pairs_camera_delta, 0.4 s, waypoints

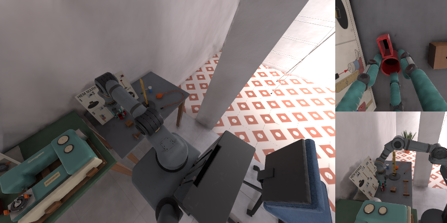R -422 41 1005, 0 56 83, 100 5 -4, 40. Camera 878, 0 -57 -82

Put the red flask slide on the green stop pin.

position x=+0 y=-22 z=-32 grip=-11
